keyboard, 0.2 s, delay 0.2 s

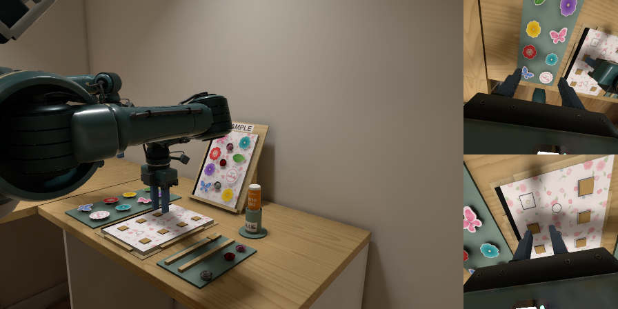R -202 379 930, 0 100 1, 78 0 -63, 33. L -363 237 1021, 0 100 0, 77 0 -63, 72. Base. Camera 419, 0 23 97, 100 -2 0

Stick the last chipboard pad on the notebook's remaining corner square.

R> d39 r1 s31
